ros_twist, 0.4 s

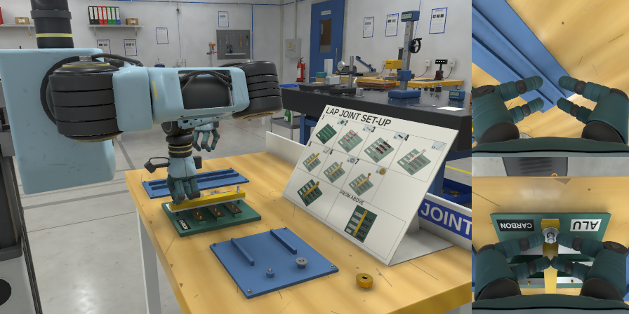R 304 76 43, 0 0 -100, 8 100 0, 13, tips 19 -14 109, 19 15 109, -19 8 105, -19 -7 105. L 499 363 87, 0 0 -100, 73 68 0, 19, tips 19 18 109, 19 -17 109, -19 -17 109, -19 17 109. Base. Camera 6 -778 425, 45 85 -28, 88 -48 -2

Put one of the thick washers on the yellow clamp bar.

right_twist: {linear: {x: 0.000, y: 0.000, z: 0.000}, angular: {x: 0.00, y: 0.00, z: 0.00}}
right_gripper: {position: 0.022}
right_thumb: {thumb_x: 0.000, thumb_y: -0.024, thumb_z: 0.008}
right_index: {index_x: 0.000, index_y: 0.033, index_z: 0.012}
right_middle: {middle_x: 0.000, middle_y: 0.011, middle_z: 0.001}
right_ring: {ring_x: 0.000, ring_y: -0.011, ring_z: 0.001}
left_twist: {linear: {x: 0.000, y: 0.000, z: 0.000}, angular: {x: 0.00, y: 0.00, z: 0.00}}
left_gripper: {position: 0.019}
left_thumb: {thumb_x: 0.000, thumb_y: 0.000, thumb_z: 0.000}
left_index: {index_x: 0.000, index_y: 0.000, index_z: 0.000}
left_middle: {middle_x: 0.000, middle_y: 0.000, middle_z: 0.000}
left_ring: {ring_x: 0.000, ring_y: 0.000, ring_z: 0.000}
cmd_vel: {linear: {x: 0.000, y: 0.000}, angular: {z: 0.000}}
